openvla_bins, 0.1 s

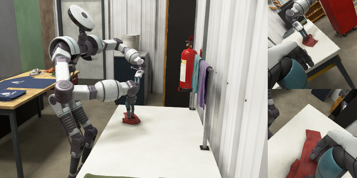R -31 198 1792, -2 99 12, 12 -12 99, 46, tips 22 24 153, 30 91 155, 6 91 154. L 34 -18 2293, -3 100 9, 12 -9 99, 76, tips 21 -10 153, 30 -106 155, 6 -106 154. Base. Camera 1502, 0 -97 -26

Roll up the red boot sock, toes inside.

128 132 129 128 128 128 99 128 128 128 128 128 128 128 128 128 128 128 128 128 128 128 164 128 128 128 128 128 128 128 128 128 128 128 128
